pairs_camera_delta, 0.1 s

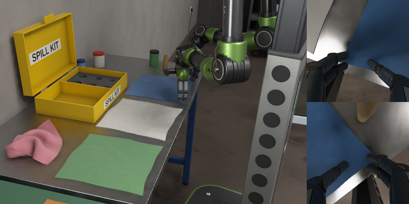R 177 -117 1866, -4 90 43, 82 -21 53, 35, tips 0 -27 145, 12 26 147, -12 25 147. L 124 -30 1678, -4 90 43, -8 -43 90, 36, tips 0 27 145, 12 -26 146, -12 -26 146. Base. Camera 713, 4 -90 -43

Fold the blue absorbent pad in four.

R: position x=-1 y=+2 z=+1 rotation rx=+0.1 ry=-0.1 rz=+0.1 grip=+1 thumb thumb_x=+0 thumb_y=+0 thumb_z=+0 index index_x=+0 index_y=+0 index_z=+0 middle middle_x=+0 middle_y=+0 middle_z=+0 | L: position x=+0 y=+3 z=+2 rotation rx=+0.1 ry=+0.0 rz=+0.0 grip=-1 thumb thumb_x=+0 thumb_y=+0 thumb_z=+0 index index_x=+0 index_y=+0 index_z=+0 middle middle_x=+0 middle_y=+0 middle_z=+0
